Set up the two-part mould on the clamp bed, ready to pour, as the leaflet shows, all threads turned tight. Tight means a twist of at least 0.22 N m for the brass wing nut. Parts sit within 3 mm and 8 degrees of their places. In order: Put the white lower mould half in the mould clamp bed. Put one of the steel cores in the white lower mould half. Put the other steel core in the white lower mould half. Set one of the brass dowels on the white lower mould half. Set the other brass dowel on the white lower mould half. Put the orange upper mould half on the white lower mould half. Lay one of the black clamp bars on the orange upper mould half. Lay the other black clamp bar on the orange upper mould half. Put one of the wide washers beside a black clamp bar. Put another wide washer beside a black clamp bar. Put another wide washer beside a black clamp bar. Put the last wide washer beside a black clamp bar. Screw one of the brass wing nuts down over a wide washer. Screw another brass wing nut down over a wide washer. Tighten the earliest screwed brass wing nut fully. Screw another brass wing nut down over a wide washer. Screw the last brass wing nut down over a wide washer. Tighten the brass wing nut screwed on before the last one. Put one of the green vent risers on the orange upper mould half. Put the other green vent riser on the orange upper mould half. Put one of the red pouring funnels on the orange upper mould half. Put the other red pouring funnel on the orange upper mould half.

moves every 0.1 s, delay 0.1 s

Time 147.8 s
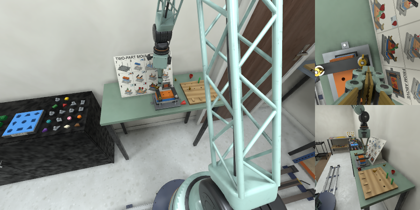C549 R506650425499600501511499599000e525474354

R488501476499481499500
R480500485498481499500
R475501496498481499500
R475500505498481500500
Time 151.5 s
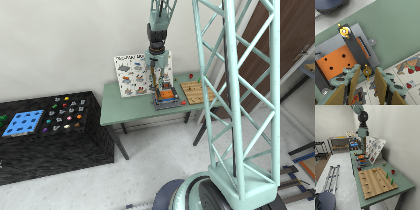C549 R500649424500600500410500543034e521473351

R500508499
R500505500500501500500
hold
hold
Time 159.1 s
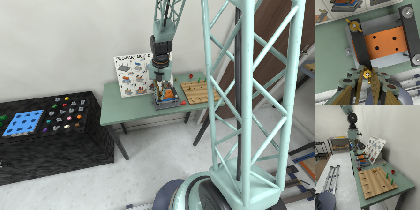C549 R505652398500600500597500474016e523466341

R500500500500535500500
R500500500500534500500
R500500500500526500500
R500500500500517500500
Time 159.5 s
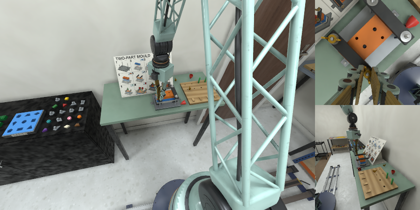C549 R505652398500600500573500431016e523466341

R500500500500513500500
R500500500500513500500
R500500500500513500500
R500500500500513500500
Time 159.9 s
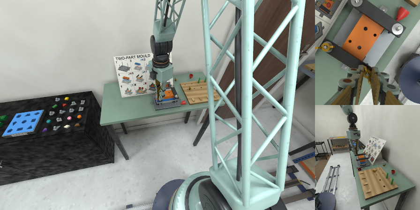C549 R505652398500600500559500419016e523466342

R500500500500513500500
R500500500500513500500
R500500500500513500500
R500500500500513500500
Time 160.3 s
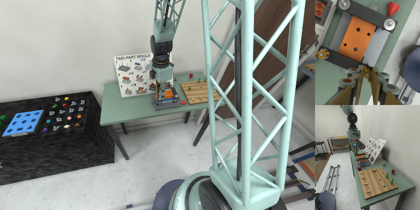C549 R505652398500600500545499410016e523466342

R500500500500514500500
R500500500501514500500
R500500500501514500500
R500500500500497500500
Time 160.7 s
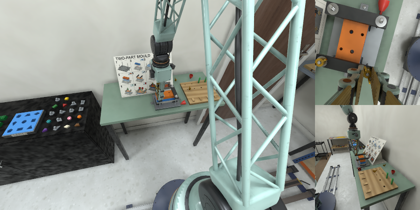C549 R505652398500600500529500404016e523466342

hold
hold
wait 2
R500500500500499500516
hold
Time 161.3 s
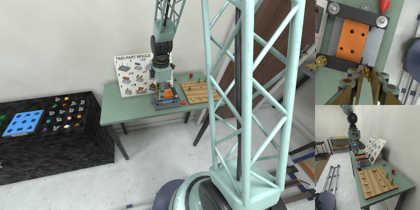C549 R505652398500600499532499405016e523466342

hold
hold
hold
hold
R500495500
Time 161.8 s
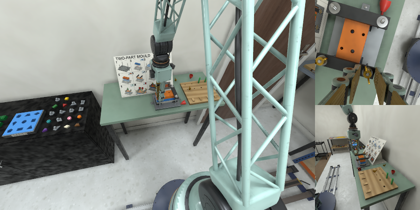C549 R505652398500600499533499406032e523466342

R500484500
R501479501500499500500
R505486503500497500500
R512495509500494500503
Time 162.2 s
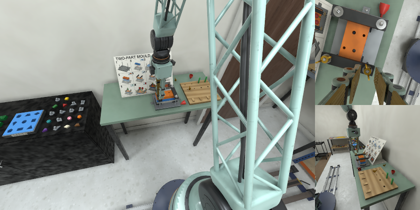C549 R505646399500600500534500406032e524463338

R522498516500488500500
R530498521500483500503
R534499524500482500503
R534499525500482499503
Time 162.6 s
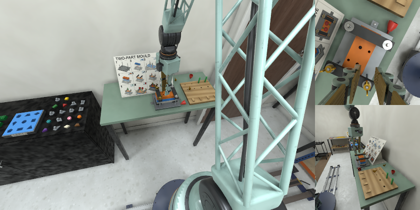C549 R516645406499600499552500415032e530463339

R534499525501482499503
R534500524501482499500
R535500525501482499500
R534501525501482499500
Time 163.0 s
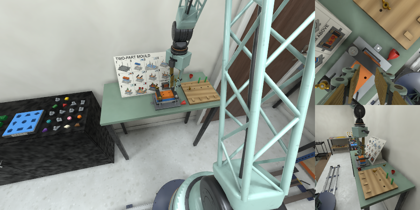C549 R530644416499600499573500432035e538466345

R534501524501482499500
R534502525501482498500
R534504525501482498500
R533506524501481499500
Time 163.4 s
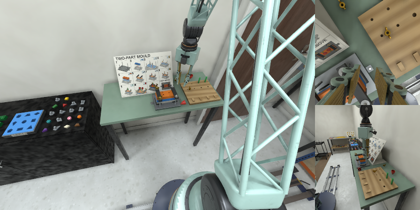C549 R545645427499600499589500455035e547470351

R534509523502481499500
R532514524502482499500
R529519522501482498500
R525524518501483498500
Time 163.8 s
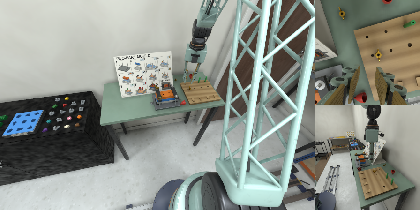C549 R559650438499600499598501482035e555476359

R517527513502485499500
R511524508502488499500
R504518504502492499500
R500510501501495499500
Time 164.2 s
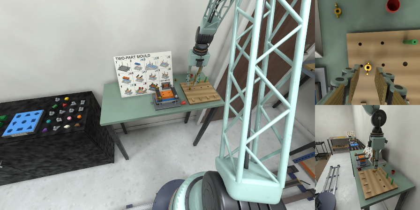C549 R566660442499600499600501503035e560484368

R500504499501498499500
hold
hold
hold
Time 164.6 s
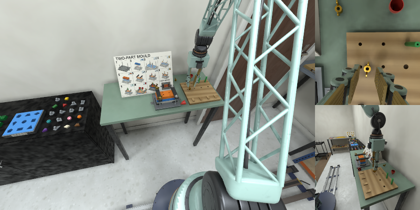C549 R566662443500600500600500506035e560485369

R499508501
R499515501
R500522501
R500521499
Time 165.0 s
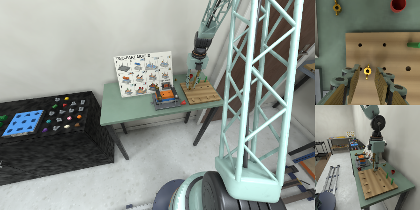C549 R566666443500600500600500505035e560487371

R500515499
R500506500
R500501500
R500501500500500500474
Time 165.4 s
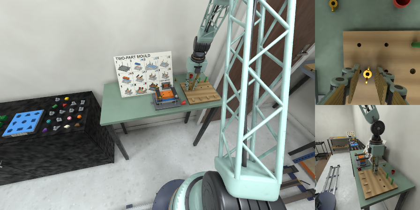C549 R566671443500600500600500505035e560491375

hold
hold
hold
hold
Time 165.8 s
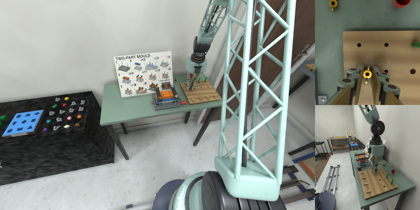C549 R566672443500600500600500505017e560491375

hold
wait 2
R500492500
R498483498
R491473490
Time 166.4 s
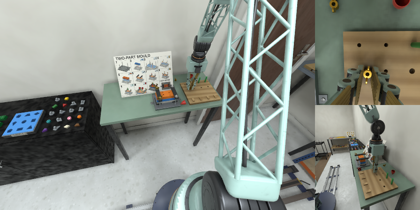C549 R566670442500600500600500505017e560490374

R483468481
R476467472
R473470467
R470474466
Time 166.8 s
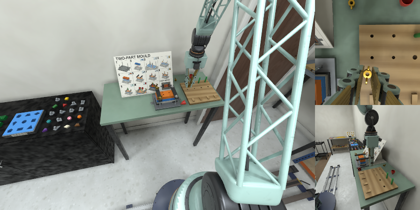C549 R558656433501600502600499505017e556479363

R470476464
R469478463
R468480463
R468484463
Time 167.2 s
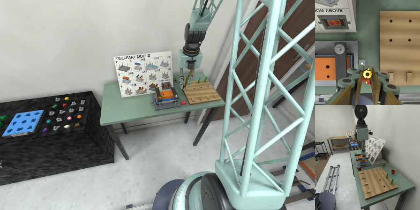C549 R545646418501600502600499505017e548467348

R470490465498500501500
R478501475
R487512485
R495515494
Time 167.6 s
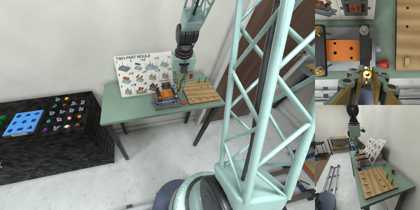C549 R534643405501600502600499505017e541461338

R499511499
R501505500
R500502500
hold
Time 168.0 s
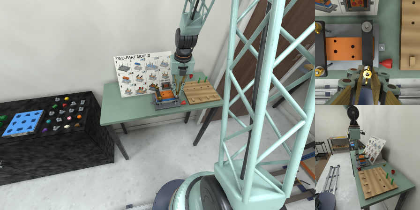C549 R533648404500600500600500505017e540463341

hold
hold
hold
R501501500
R501502500
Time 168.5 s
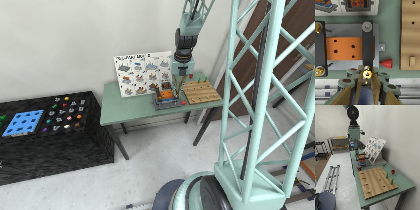C549 R533648404500600500600500505017e540463341

R500503500
R500504500
R500505500
R500506500
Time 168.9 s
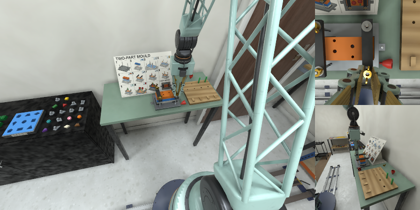C549 R533649404500600500600500505017e540464342

R500506500
R500505500
R500500500
hold
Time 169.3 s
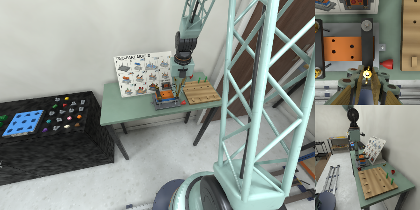C549 R533651404500600500600500505017e540465344

hold
hold
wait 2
R500500500500517500500
R500500500500534500500
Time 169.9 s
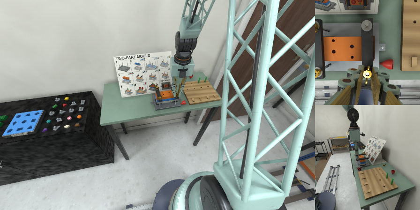C549 R533651404500600500600500502017e540465344

R500500500500541500500
R500500500500538500510
R500500500500524500509
hold
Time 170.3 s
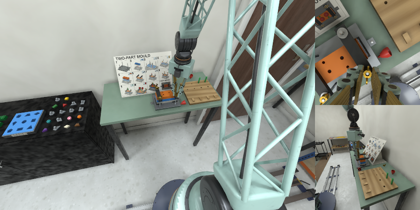C549 R533651404500600500586500449025e540465344

hold
R500499500
R500495500
R500490500
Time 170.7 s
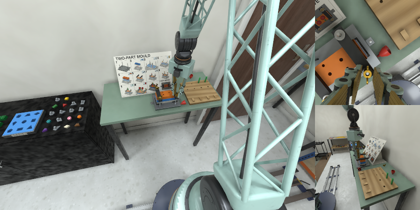C549 R533650404500600500584500446026e540465344

R500487500
R499487501500500500474
R494492504
R488499507
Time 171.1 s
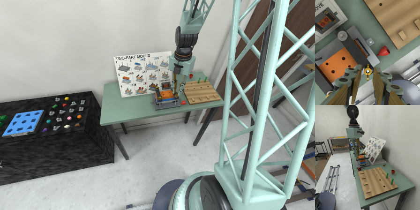C549 R533645404500600500584500446025e540462340

R486505509
R488507508
R493508504
R499508502
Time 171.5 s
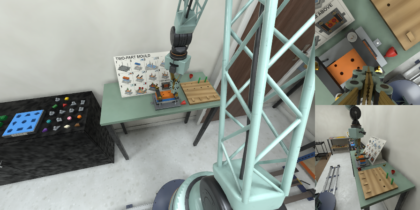C549 R528647408501600500584499446000e537464342

R509505506
R518502510
R524500505
R524500496
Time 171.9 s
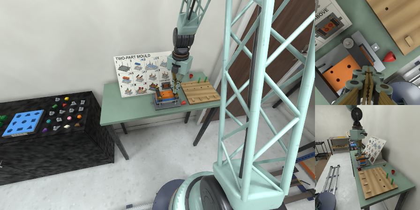C549 R532649410500600500585500447000e539466345

R519500486
R514500479
R503500476
R493500477
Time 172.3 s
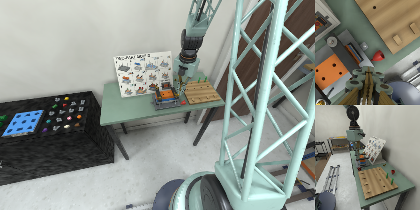C549 R540649404499600501584501446000e544464343

R483500481
R477500489
R476501501
R477500510
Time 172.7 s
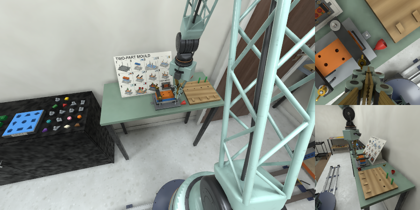C549 R533649398501600501584500446000e540462339

R483500519
R491501525
R504501524
R513500522
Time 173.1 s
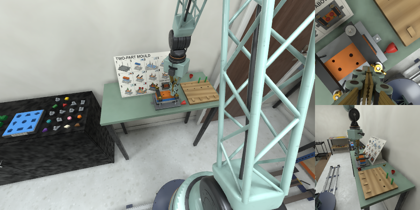C549 R527649406501600499584499446000e536464343

R521500513
R524500504
R523500493
R520500485
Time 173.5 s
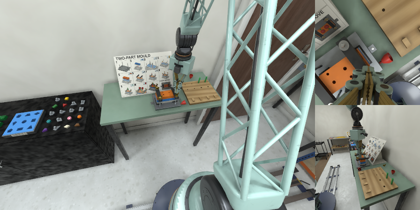C549 R535649410499600499584500446000e541466346

R512500477
R501500475
R490500477
R482500482
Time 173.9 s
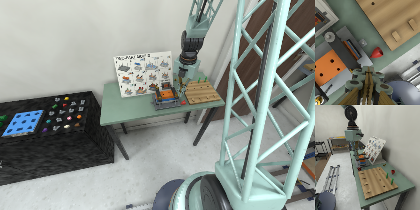C549 R539649401500600501584501446000e544463342

R476500493
R475501503
R479501513
R484501520
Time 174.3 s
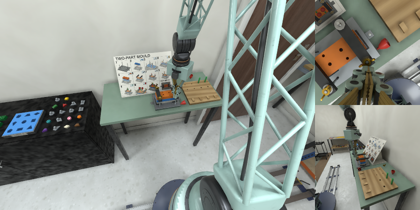C549 R529649399501600501584499446000e538462340

R496500525
R506500524
R515500519
R522501512
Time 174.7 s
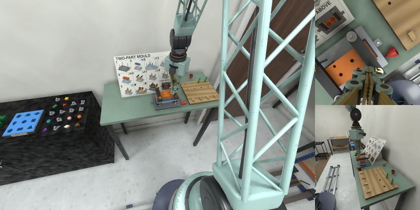C549 R529649409501600499584499446000e537466345

R524500501
R523500491
R517500482
R510500476
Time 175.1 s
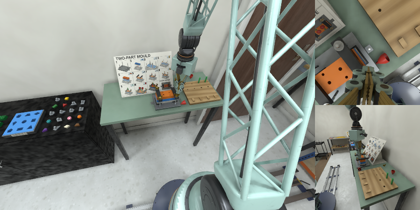C549 R538650408499600500584501446000e543466345

R498500475
R489500477
R480500485
R475500495
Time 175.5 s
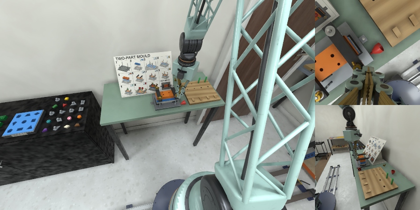C549 R536650399500600501584501446000e543462340

R476500506
R480500514
R487501521
R498501525
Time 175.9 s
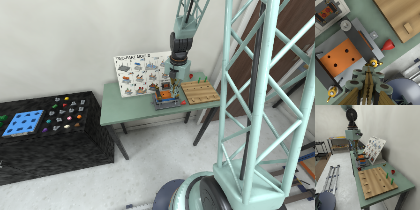C549 R527650402501600500584499446000e537463341

R509500524
R517501519
R523500508
R524500499
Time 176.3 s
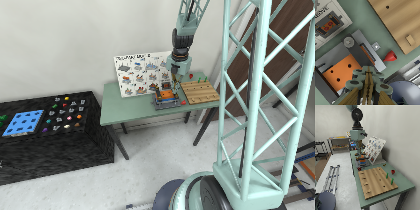C549 R532650410500600499584499447000e538467346

R521500488
R517500481
R506500476
R495500476
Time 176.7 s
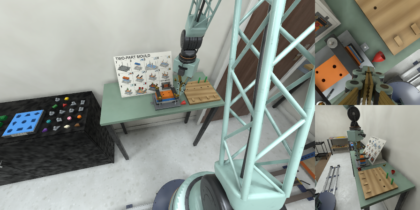C549 R540650405499600500584501446000e544465344

R485500479
R479500487
R476501498
R476501507
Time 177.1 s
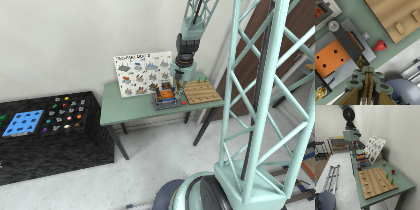C549 R533650398500600501584500446000e541462340

R482500516
R487500521
R495497516
R498493507
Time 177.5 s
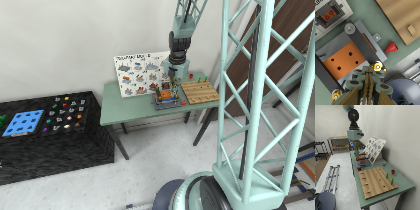C549 R526650404501600500584499446000e535464343

R504490500
R508489499
R507492499
hold
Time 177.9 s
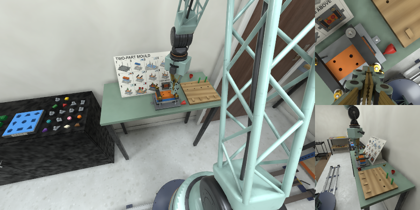C549 R528646405500600500585500447000e537463341

R500501500
hold
R501500501500500500534
R506497505500497499500
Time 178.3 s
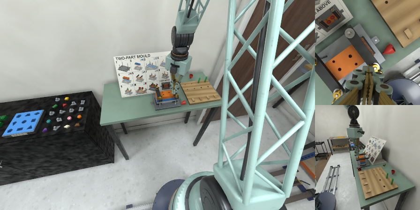C549 R529646405500600500584500447000e538462340

R513495510501494499500
R524495518503490498500
R535497526505486498500
R541499531506483498500
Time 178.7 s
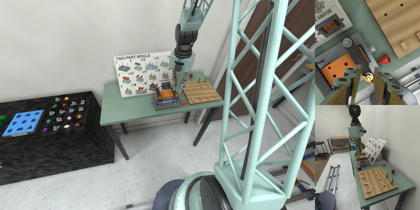C549 R536644411502600503590500457034e541462340

R543499533506483497500
R540499536506483497500
R535500540507483497500
R525500544507483498500
